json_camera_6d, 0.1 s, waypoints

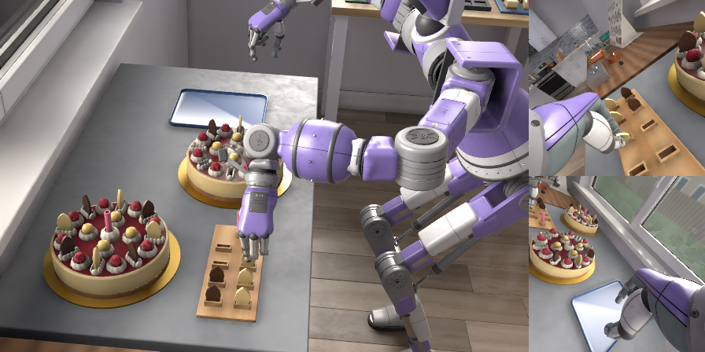R 2 -313 1753, -4 80 59, -90 23 -37, 25, tips 15 19 125, 15 75 126, 6 43 74, -10 40 66. L -29 153 1325, -4 81 59, 8 -59 80, 0, tips 15 -36 125, 17 -52 126, 6 -43 73, -10 -40 65. Base. Camera 1756, 4 -81 -59
{"right": {"position": [0.002, -0.313, 1.753], "rotation": [0.436, 0.548, -0.714, -0.899, 0.229, -0.373], "gripper": 0.025, "thumb": [0.015, 0.019, 0.125], "index": [0.015, 0.075, 0.126], "middle": [0.006, 0.043, 0.074], "ring": [-0.010, 0.040, 0.066]}, "left": {"position": [-0.029, 0.153, 1.325], "rotation": [-0.996, -0.078, 0.044, 0.082, -0.588, 0.805], "gripper": 0.000, "thumb": [0.015, -0.036, 0.125], "index": [0.017, -0.052, 0.126], "middle": [0.006, -0.043, 0.073], "ring": [-0.010, -0.040, 0.065]}, "base": [0.000, 0.000, 0.000]}

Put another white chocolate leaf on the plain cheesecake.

{"right": {"position": [0.002, -0.313, 1.753], "rotation": [0.444, 0.541, -0.714, -0.895, 0.231, -0.381], "gripper": 0.025, "thumb": [0.015, 0.019, 0.125], "index": [0.015, 0.074, 0.126], "middle": [0.006, 0.043, 0.074], "ring": [-0.010, 0.040, 0.066]}, "left": {"position": [-0.029, 0.152, 1.325], "rotation": [-0.996, -0.078, 0.045, 0.082, -0.588, 0.805], "gripper": 0.000, "thumb": [0.015, -0.043, 0.123], "index": [0.017, -0.048, 0.124], "middle": [0.006, -0.043, 0.071], "ring": [-0.010, -0.040, 0.063]}, "base": [0.000, 0.000, 0.000]}
